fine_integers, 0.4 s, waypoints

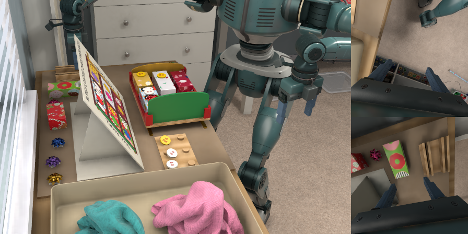R 402 -533 126, 0 0 -100, -75 -67 0, 72. L 398 271 180, -2 0 -100, -83 56 2, 90. Base. Camera 1410 435 817, -73 -39 -56, -50 87 4
40222,-53347,12588,-28661,12822,-19,7191,39756,27100,17989,14598,-27613,-205,8968,0,0,0

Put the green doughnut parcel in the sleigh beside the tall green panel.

40164,-53374,12539,-28648,12825,-44,7191,39750,27092,17997,14597,-27612,-229,8968,57,-264,167
